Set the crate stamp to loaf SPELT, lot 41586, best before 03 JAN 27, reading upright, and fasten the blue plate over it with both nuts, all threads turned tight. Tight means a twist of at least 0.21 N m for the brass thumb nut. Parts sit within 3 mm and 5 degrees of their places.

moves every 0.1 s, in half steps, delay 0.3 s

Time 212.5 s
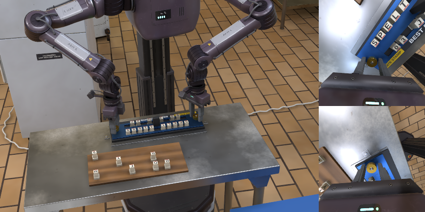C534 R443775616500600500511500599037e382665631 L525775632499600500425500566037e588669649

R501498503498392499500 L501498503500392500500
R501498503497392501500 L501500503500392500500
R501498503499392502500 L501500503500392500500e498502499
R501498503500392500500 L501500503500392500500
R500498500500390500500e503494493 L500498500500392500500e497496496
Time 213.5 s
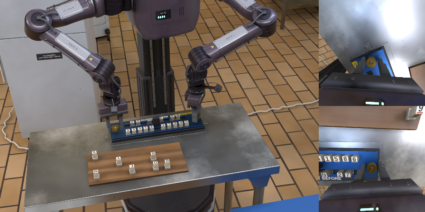C534 R443775616500600500408500461037e383664630 L525775632500600500479500402037e591679653

R501498503500390500500 L501498503500392500500e499496497
R501500503500392500500 L501500503500392500500e500502500
R501500503500394500500 L501498503500392500500e501506503
R502498501500398500500e499506502 L501498503499398502500e500498500
R502498501498410499500 L501498503499410502500
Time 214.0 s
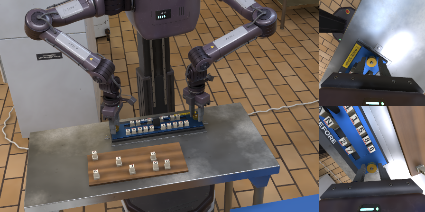C534 R443775616500600500488500401037e383663629 L525775632500600500574500433037e591679653

R498498504500446500500 L501500503500446500500
R501498503
hold
R501498503500500500463 L501498503500500500463
hold
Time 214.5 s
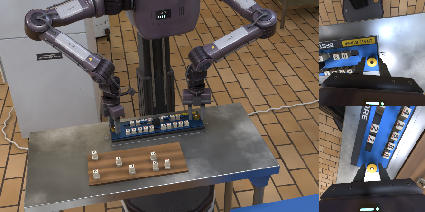C534 R443775616500600500558500418037e382664630 L525775632500600500600500500037e591681654

hold
hold
hold
hold
hold
hold
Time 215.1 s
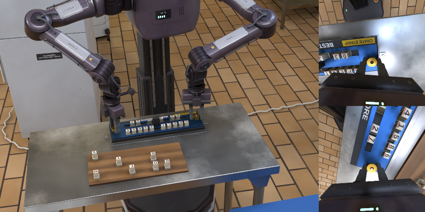C534 R443775616500600500558500418029e382664630 L525775632500600500600500500029e591681654

R501500503499516502500 L501500503500516500500e498492495
R501500503499538502500 L501500503500538500500
R501500503498568499500 L501500503500568500500
R501500503498594499500 L501500503500594500500e493472486
R501500503500606500500 L501500503500606500500
R502500501500610500500 L502500501500608500500
R502500501500610500500 L502500501500610500500e490466484
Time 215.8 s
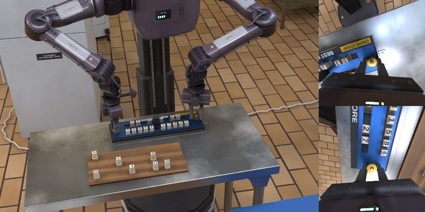C534 R443775616500600500532500405028e382664630 L525775632500600500596500471029e591679653

R502500501500608500500e500498496 L502500501500608500500
R502500501500608500500 L502500501500608500500
R502500501500610500500 L502500501498610499500
R502500501500610500500 L503500499498608499500
R500500500500608500500 L503500499500608500500e478466485
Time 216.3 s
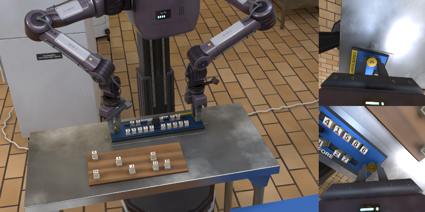C534 R443775616500600500435500424028e382664630 L525775632500600500525500403029e588670649

R500500500500608500500 L503500499498608499500
R500500500500610500500 L503500499498608499500
R500500500500610500500 L503500499500610500500e488480492
R500500500500608500500e502498496 L503500499498608499500e498496499
R500500500500608500500 L503500499497608501500e500496500
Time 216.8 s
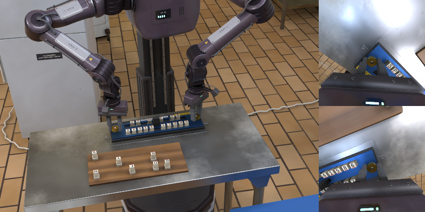C534 R443775616500600500402500518028e382665631 L525775632500600500429500430029e583661645

R500500500500608500500 L501500498499608502500e504502502
R499500502499610502500 L501500498498610499500e499500497
R499500502499610502500 L501500498497608501500e500498500
R499500502500608500500 L501500498497608501500e501500498
R499500502500608500500 L501500498497608501500e497498496
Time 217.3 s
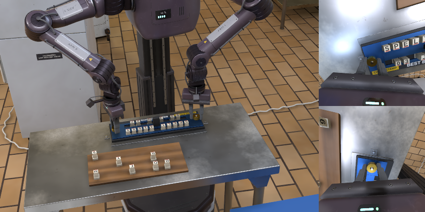C534 R443775616500600500466500594028e382665631 L525775632500600501403500526029e582658644

R499500502500608500500 L501500498498608499500e500502500
R499500502500608500500 L500500500498610499500e506508501
R499500502500610500500 L500500500500610500500e499502497
R499500502500608500500 L500500500500608500500e503502499
R499500502500602500500 L500500500499600502500
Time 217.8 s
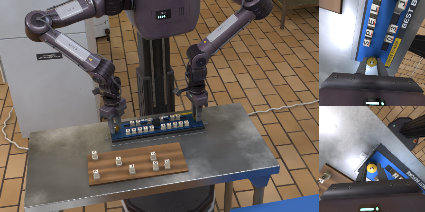C534 R443775616500600500564500577028e382665631 L526775632500600500474500596029e581658644

R501500503500590500510 L500500500499588502510
R501500503500554500508 L500500500498554499508
L500500500498518499500
R501500503500502500500
hold
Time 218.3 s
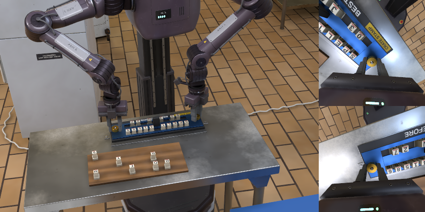C534 R443775616500600500600500490028e382666631 L526775632500600500565500576029e580656644

hold
R501498503500496500500 L500498504500498500500
R501496503500484500500 L500498504500484500500
R501498503498464499500 L500498504499464502500
R503498504498432499500 L501500503499432502500
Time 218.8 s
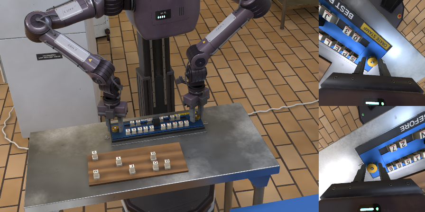C534 R443776615500600500598500482036e382666631 L525775631500600500571500571037e579655643

R501498503499406502500 L503500504500406500500
R501498503499394502500 L502500501500394500500
R501500503500392500500 L501500503500392500500
R501500503500392500500e506496492 L501498503500392500500
R501498503500392500500 L501498503500392500500
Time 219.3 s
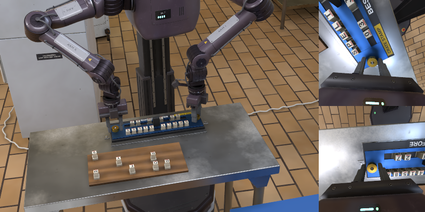C534 R443775616500600500595500531036e382666632 L525775632500600500529500596037e583660645

R501496503499392502500 L501500503500392500500
R500500504499392502500 L501500503500392500500
R501500503500390500500 L501500503500392500500
R499498502500392500500 L501500503500392500500
R499498502500392500500 L499498502500392500500
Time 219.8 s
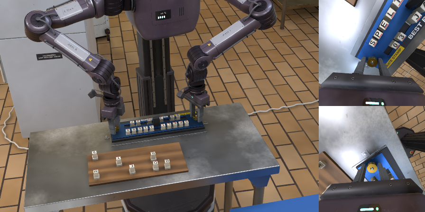C534 R443775616500600500521500598036e382665631 L525775632500600500432500573037e588670649

R501498503500392500500e505498494 L501498503500392500500
R501498503500392500500 L501500503500390500500e504522511
R502498501498392499500 L501500503500390500500e497504501
R501500503498390499500 L501498503500392500500e498500499
R501500503499390502500 L501498503500392500500e497496496
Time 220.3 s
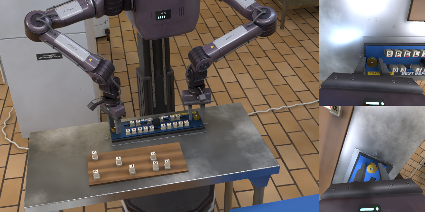C534 R443775616500600500426500568036e382665631 L525775632500600500402500479037e591679653

R501498503499392502500 L501500503500392500500e498502499
R501498503500392500500 L499498502500392500500e497496496
R501498503500392500500 L501500503500392500500e498502499
R501498503500392500500 L501498503500392500500e496500498
R501498503500392500500 L501500503500390500500e500500500
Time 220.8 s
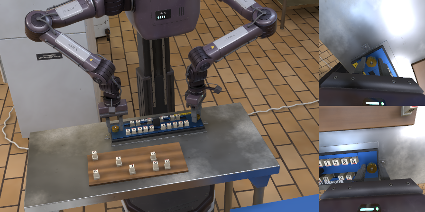C534 R443775616500600500405500470036e382665630 L525775632500600500469500405037e591680654

R502498501500392500500 L501498503500392500500e497494496
R501498503500390500500 L501500503500392500500e500502500
R501498503500392500500 L501498503500392500500e500502500
R501498503500398500500 L501500503500398500500e500502500
R501500503500410500500 L501498503500412500500
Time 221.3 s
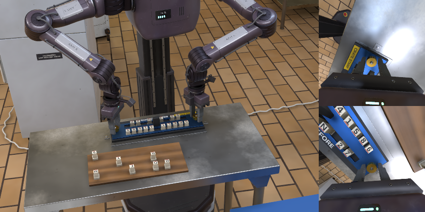C534 R443775616500600500477500403036e383664630 L525775632500600500567500425037e591680653

R501500503500446500500 L501498503500446500500
hold
L501500503
R501498503500500500463 L501500503499500502463
hold
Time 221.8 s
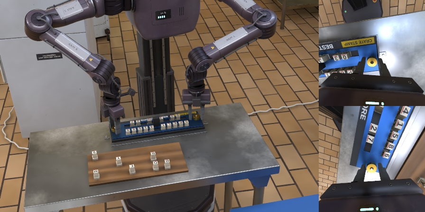C534 R443775615500600500557500418036e383664630 L525775632500600500600500499037e591682654

hold
hold
hold
hold
hold
